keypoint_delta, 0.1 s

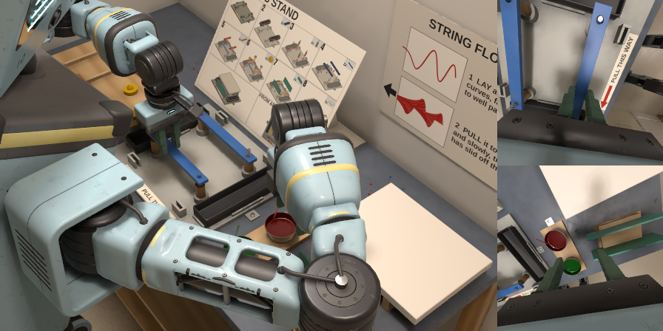R 72 848 758, 0 100 0, 43 0 -90, 62. L -171 908 1009, 0 100 2, -79 1 -61, 21. Base. Camera 995, 0 69 72, 100 1 0

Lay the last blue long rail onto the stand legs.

R500500500 L500510501507500505493500495 B500500500
